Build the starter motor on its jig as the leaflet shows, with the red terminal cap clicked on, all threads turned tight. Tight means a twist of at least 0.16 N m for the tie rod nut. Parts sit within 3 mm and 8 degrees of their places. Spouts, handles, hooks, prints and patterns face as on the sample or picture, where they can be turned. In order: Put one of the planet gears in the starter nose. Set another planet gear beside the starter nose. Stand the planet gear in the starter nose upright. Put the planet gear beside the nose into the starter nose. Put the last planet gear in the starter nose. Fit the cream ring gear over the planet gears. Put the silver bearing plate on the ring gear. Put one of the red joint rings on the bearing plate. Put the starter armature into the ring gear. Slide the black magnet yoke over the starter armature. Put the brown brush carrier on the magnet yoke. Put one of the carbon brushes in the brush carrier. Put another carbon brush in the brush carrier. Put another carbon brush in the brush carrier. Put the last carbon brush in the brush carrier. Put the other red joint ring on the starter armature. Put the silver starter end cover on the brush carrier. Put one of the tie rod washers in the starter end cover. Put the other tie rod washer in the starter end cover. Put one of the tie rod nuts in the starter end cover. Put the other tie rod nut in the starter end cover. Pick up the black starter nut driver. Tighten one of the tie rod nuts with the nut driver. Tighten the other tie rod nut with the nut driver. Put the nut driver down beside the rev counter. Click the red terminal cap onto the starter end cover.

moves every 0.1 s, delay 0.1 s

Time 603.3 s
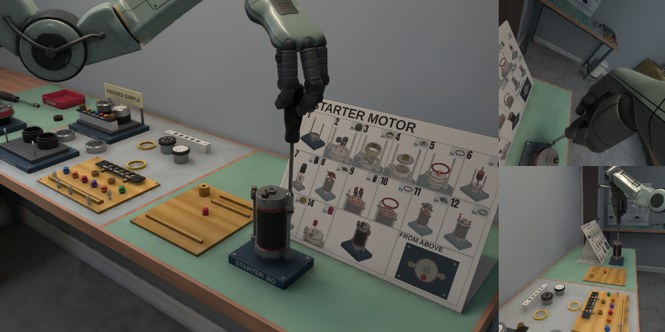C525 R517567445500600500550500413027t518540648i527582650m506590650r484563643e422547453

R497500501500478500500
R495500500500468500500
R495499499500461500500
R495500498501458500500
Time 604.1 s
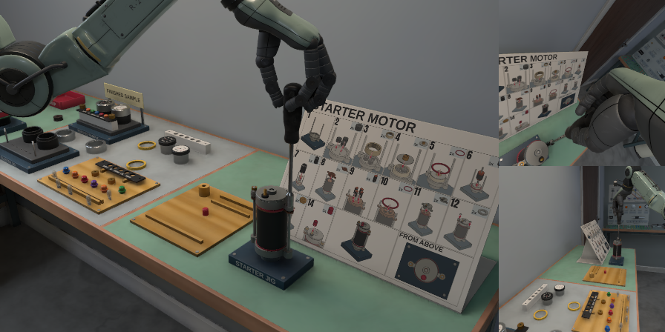C525 R514567444500600500600500497027t518540648i527582650m506590650r484563643e413558438

R497500496501458500500
R497500495501458500500
R498500494501458501500
R499500494501458501500
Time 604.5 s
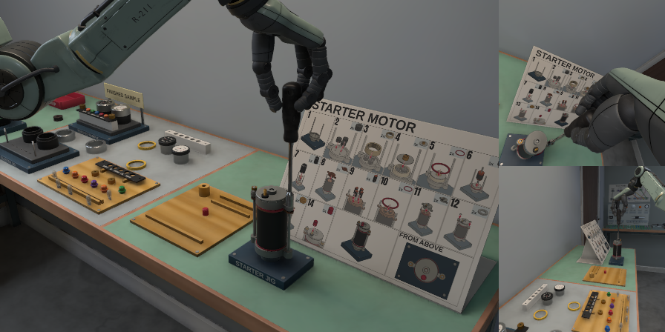C525 R512567443500600499586500551027t518540648i527582650m506590650r484563643e416555431

R500500495501459500500
R500499495501462500500
R501499495501464501500
R501499495500468501500
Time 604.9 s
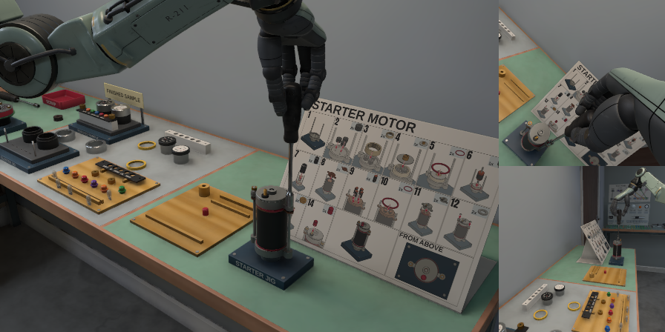C525 R512567440500600500535500594027t518540648i527582650m506590650r484563643e429539423

R501499497500473500500
R501499499500481500500
hold
hold
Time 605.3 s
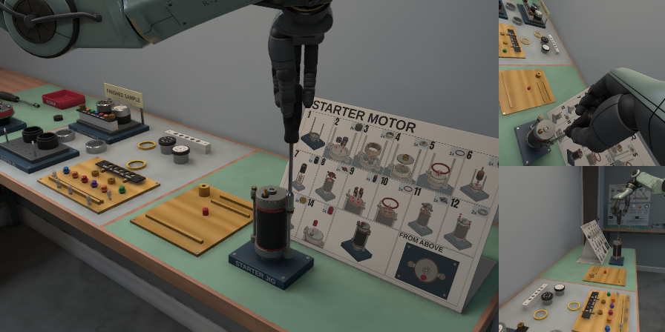C525 R513567439500600500500500600027t518540648i527582650m506590650r484563643e436529423

Ri500499500m500498500
Rt500506500i500497500m500496500
Rm500496500
Rt501506500i500497500
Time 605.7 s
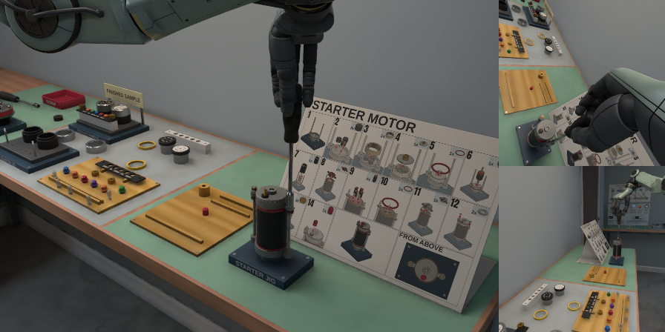C525 R513567439500600500500500600022t518543648i527580650m506587650r484563643e436529423

Rt501505499i500497500m499498500
Rt501508498i501497500m499496500
Rt502511497i501497500
Rt502513496i501497500m500495499
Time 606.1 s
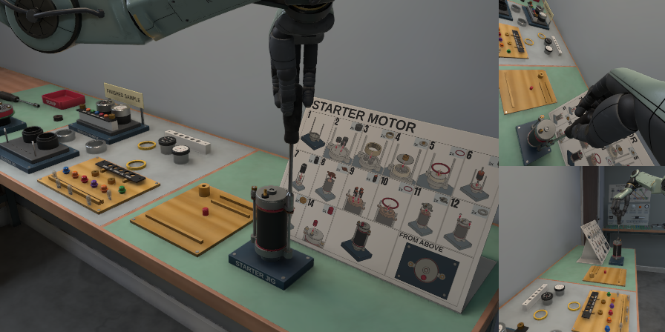C525 R513567439500600500500500600018t518546649i527579650m505587650r484563643e436529423

Ri500497500
Rt500510497i499497500m501493498
hold
hold
hold
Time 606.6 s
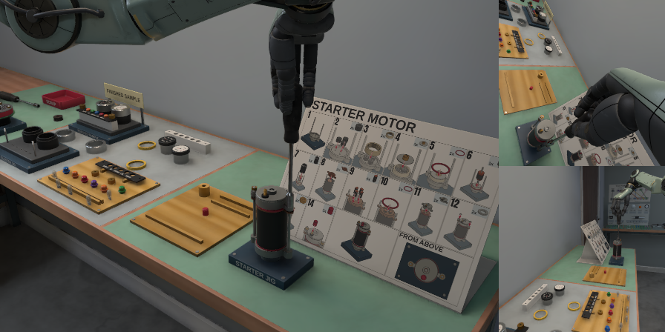C525 R513567439500600500500500600015t520549648i528577651m505587650r484563643e436529423

R499500501500510500500t497496501i499496499m501497499
R499500502500521500500t496495500i499495498m501495498
R498501503500529500500t496495500i499494498m501494498
R498500504500534500500t498496499i499495498m501494498
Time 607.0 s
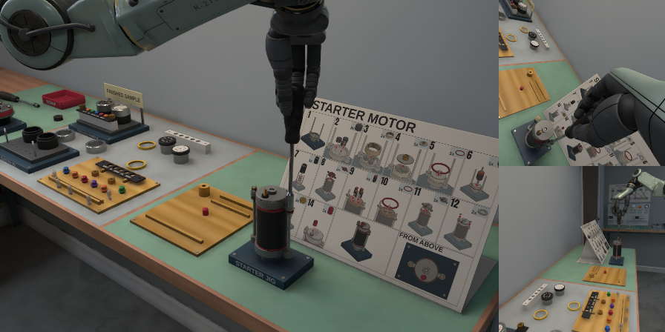C525 R513567440500600500521500598017t517544649i527574650m505586650r484563643e432535423

R498500505500537500500t500502499i499498500
R500500506500540500500t502509498i499501501m500496499r500501501
R501500506500542500500
R501500506500542500500t502506500i501504501m499501501
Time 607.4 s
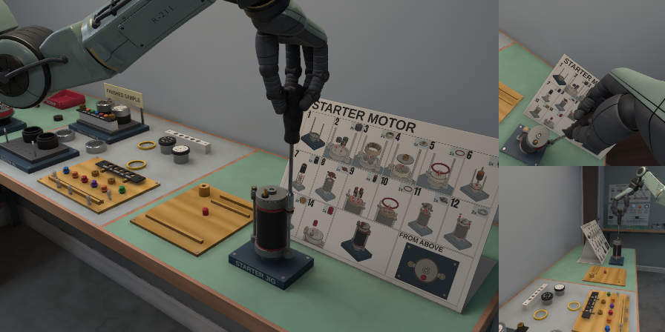C525 R512567442499600500572500570016t516544648i527573650m506585649r484563643e421549426

R502501505499542500500t502506500m499501501r500501500
R503501505499542500500t502507499i502503500
R504501505499541500500t502508498i501503500m500498499r500501499
R504501504499541500500i500501499m500496498
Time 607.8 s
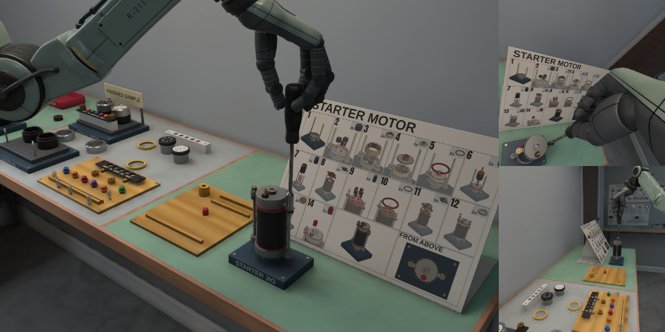C525 R513567444500600501599500513016t519547649i528577650m504588651r484564644e413557435

R505501503499541500500t500503499i499498499m501495498
R506501502499542500500
R506500501499543501500
R506500500499542501500
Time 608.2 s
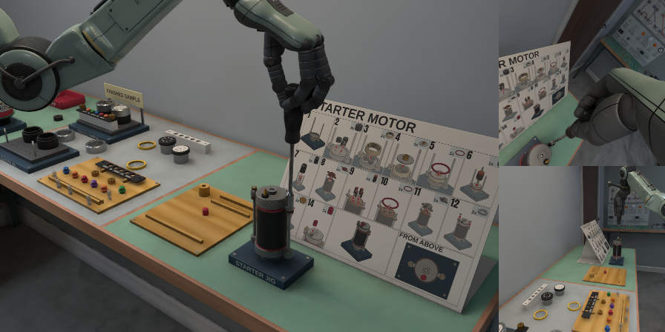C525 R515567445500600501587500451016t519548649i528577650m505587650r484564643e414557445

R505500500499537501500t499499500i499497500m500496500r500498500
R503500500499530501500t498496500m500495500r500497500
R502500499499518500500t498495500i498497500r500497500
R501500500499507500500t498496500i499497500m500495499
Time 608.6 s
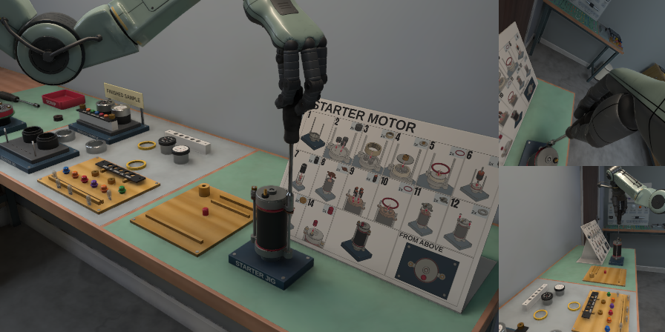C525 R517567445501600500551500414017t517543649i527573650m505585650r484561643e422548453

Rt499502499i499499500r500500501
Rt501508498i500501501m501498499r501503502
Rt500499500i500503500m500503500r500503501
Rt499495501i499503500m500504500r500503500
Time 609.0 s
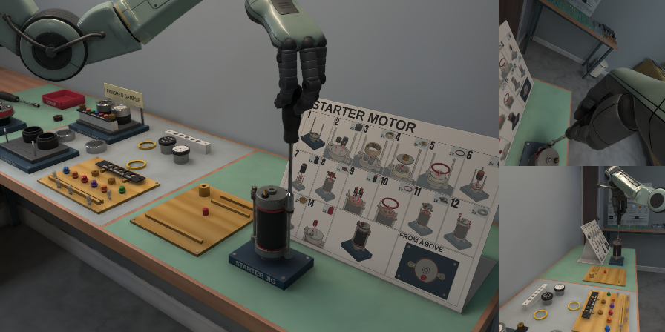C525 R517567445501600500550500413017t517544649i527574650m505586650r485562644e422547453

Rt498491501i499503500m499504500r500503500
Rt499496500i498503499m499504499r500503500
Rt500501500i499503500m500501500
Ri499503500m500499500r500501500
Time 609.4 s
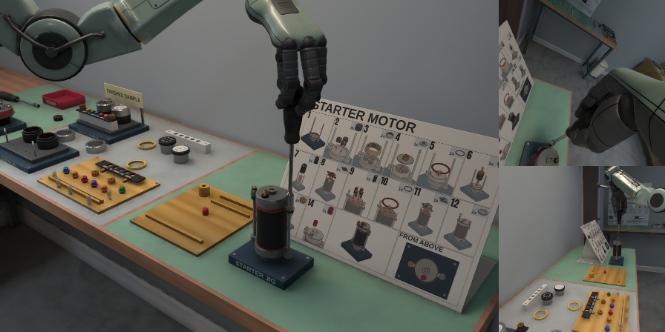C525 R517567445500600500550500413028t516537649i526578650m504590650r484565643e422547453

Ri500503500r500499500
Ri500503500m500497500
Ri501503500m501496500
Ri501503500m501495500
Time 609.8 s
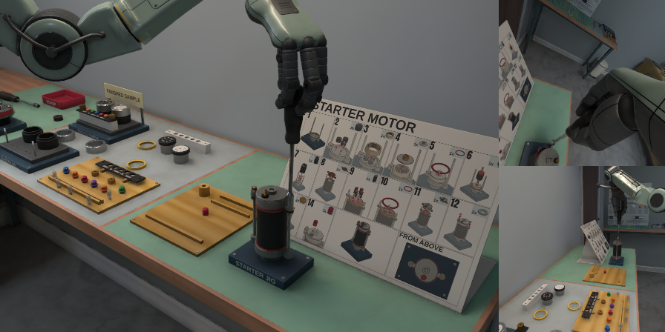C525 R517567445500600500550500413027t516540649i526581650m505589650r484564643e422547453

Ri501502500m501496500
Ri501500500m501500500
Rt501501499i500499500m500503500
R500500500500499500500m500504500
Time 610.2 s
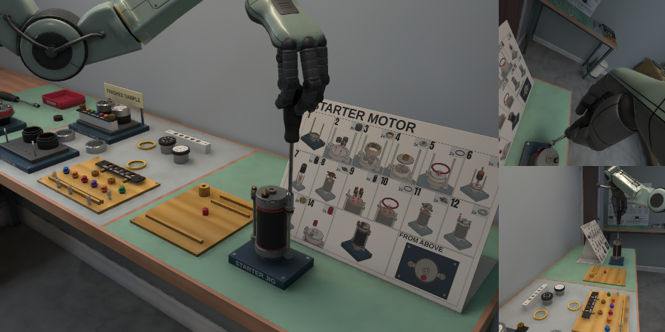C525 R517567445500600500550500413026t516540649i527583650m506586650r484564643e422547453

R499500500500492500500i500499500
R497500500500482500500
R496500500501472500500
R495500500501463500500
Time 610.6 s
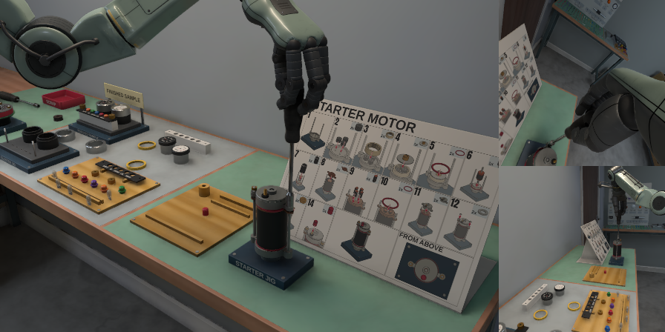C525 R517567445500600500570500429026t517541648i527582650m506589650r484564643e418552450

R494500499500459500500
R494500499500457500500
R495500498501457500500
R496500497501458500500
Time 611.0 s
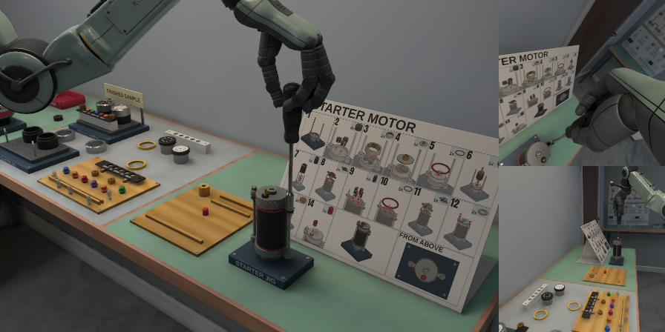C525 R514567445500600500599500485026t517541648i527582650m506589650r484564643e413558441

R496500496501459500500
R496500496501459500500
R497500495501458500500
R498500494501457500500
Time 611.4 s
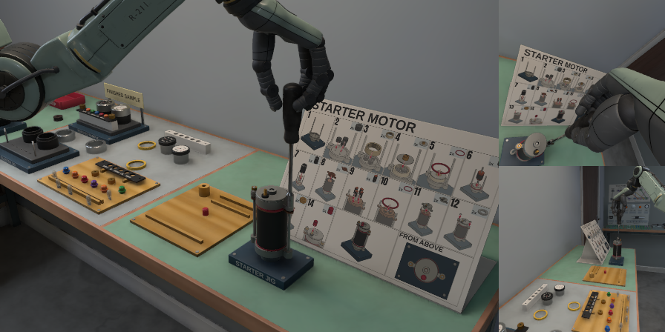C525 R512567443500600499592500539026t517541648i527582650m506589650r484564643e414557434

R499499494501457501500
R500500494501458501500
R500500495501461500500
R500499496501464501500
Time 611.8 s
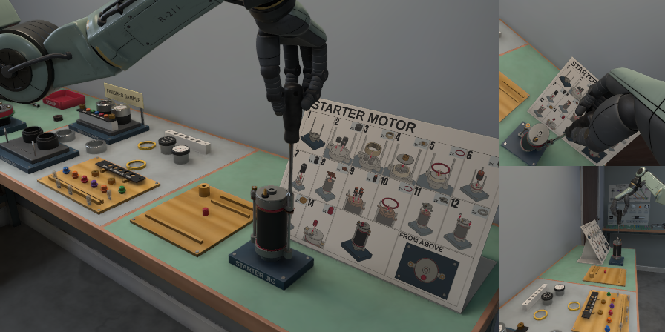C525 R512567441500600500544500590026t517541648i527582650m506589650r484564643e426544424

R501499496501467501500
R502499496500471500500
R501499497500479500500
R500499499500490500500
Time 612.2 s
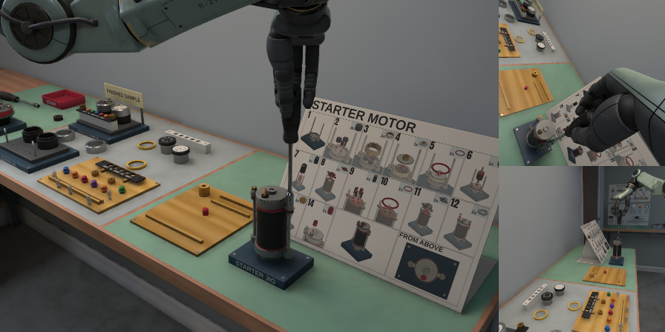C525 R513567439500600500502500600026t517541648i527582650m506589650r484564643e435530422

R500500500500497500500
hold
R500499500
hold
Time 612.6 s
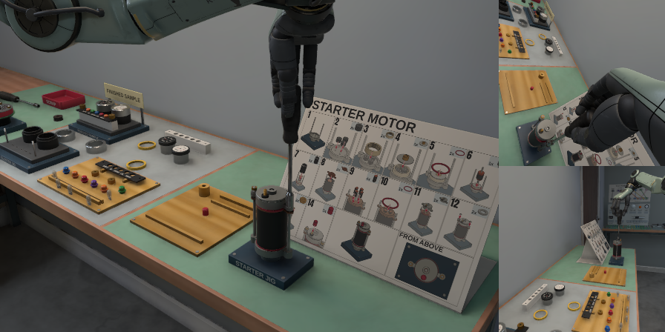C525 R513567439500600500499500600026t517541648i527582650m506589650r484564643e436529422

Rt500505500i500496500m500496500
Rt501506500i500497501
Rt501507499i500497500
Rt501509498i501497500m499497499
Rt501512497i501496499m499496498
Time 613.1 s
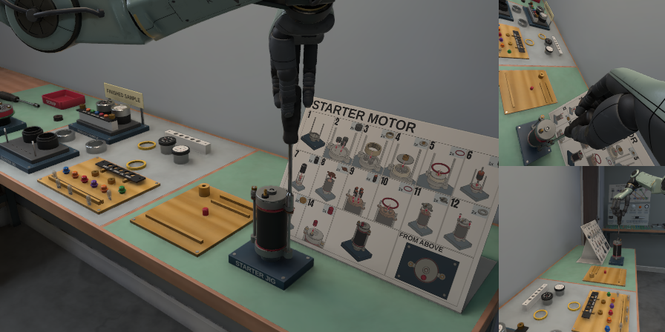C525 R513567439500600500500500600022t518543649i527581651m506587651r484564643e436529422

Rt502513497i501496500m499495498
Rt501513497m500494498
Rm501493498
hold
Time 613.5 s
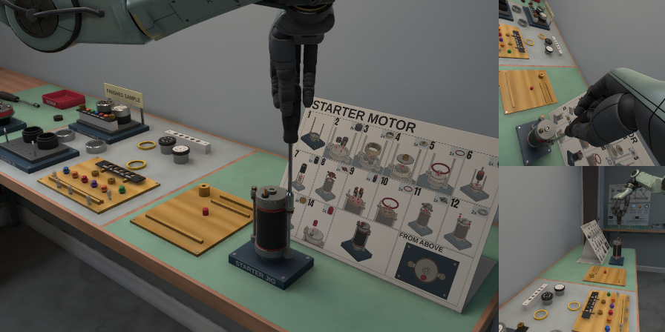C525 R513567439500600500500500600018t519547649i529581651m504588650r484564643e436529422

hold
R500500502500511500500
R499500503500522500500
R497501503500529500500
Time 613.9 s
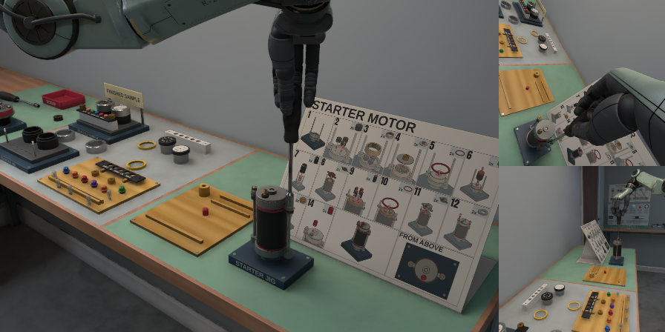C525 R513567439499600500511500599018t519547649i529581652m504588650r484564643e434531423

R498501504500534500500
R499500505500537500500
R500501506500539500500
R501501506500541500500
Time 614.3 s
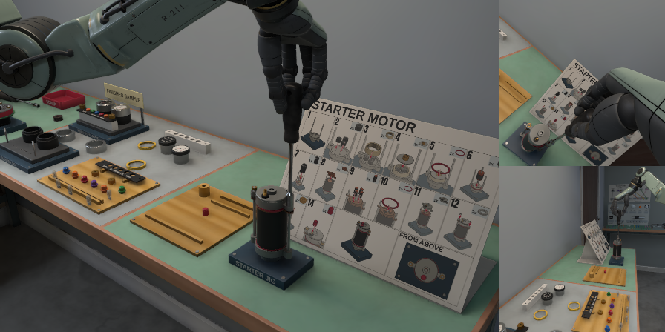C525 R512567441499600500566500576018t519547649i529581652m504588650r484564643e421549426

R501500506500542500500
R502500505499543500500
R503501505499542500500
R504501504499541499500
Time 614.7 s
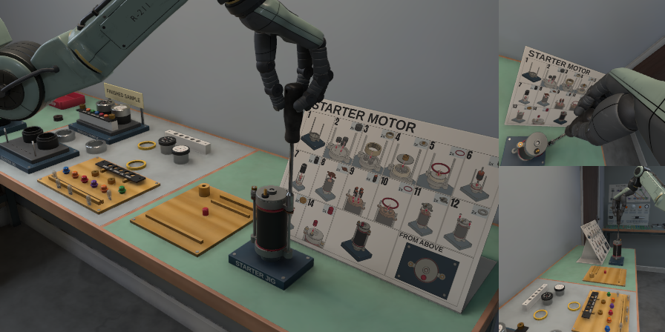C525 R513567443499600501596501528018t519547649i529581652m504588650r484564643e415556433

R504500504499541500500
R505500503499542500500
R506500502499542500500
R506500501499542501500
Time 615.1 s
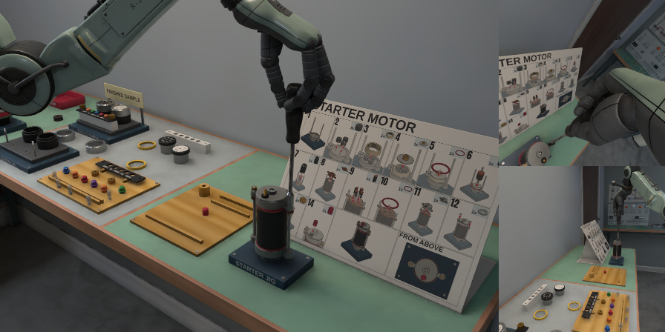C525 R515567445500600502591500459018t519547649i529581652m504588650r484564643e414557445

R506500500499543501500
R505500500499538500500
R504500500498529501500
R502500499499518501500
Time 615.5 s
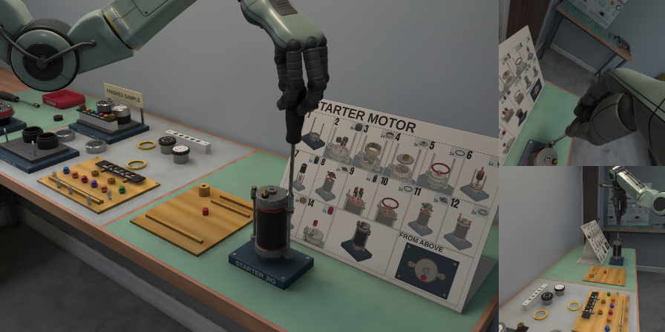C525 R517567445501600501559500419018t519547649i529581652m504588650r484564643e419551451

hold
hold
hold
hold
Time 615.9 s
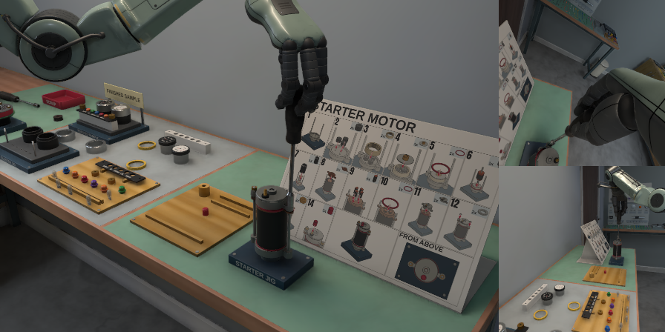C525 R517567444500600501550500413018t519547649i529581652m504588650r484564643e422547453

Rt499492501i498503500m500502500
Rt500493500m500504500
Rm500505500
Rt500493500i499503499m500502500
